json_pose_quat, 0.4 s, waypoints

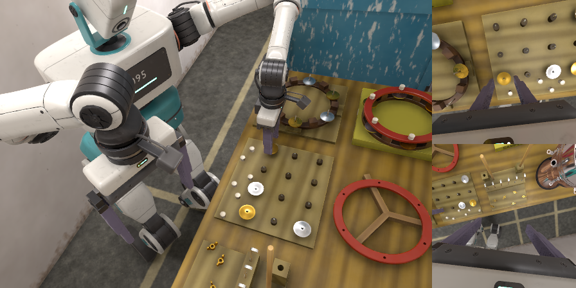R 470 -200 318, 0 0 -100, 0 -100 0, 128. L 397 222 47, 0 0 -100, 37 -93 0, 56. Base. Camera 782 -298 820, -50 41 -76, 72 69 -11
{"right": {"position": [0.470, -0.200, 0.318], "rotation": [0.000, 1.000, -0.001, 0.000], "gripper": 0.128}, "left": {"position": [0.397, 0.222, 0.047], "rotation": [0.001, -0.982, -0.188, 0.000], "gripper": 0.056}, "base": [0.000, 0.000, 0.000]}

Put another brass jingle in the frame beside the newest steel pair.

{"left": {"position": [0.397, 0.223, 0.024], "rotation": [-0.001, -0.982, -0.188, -0.002]}}
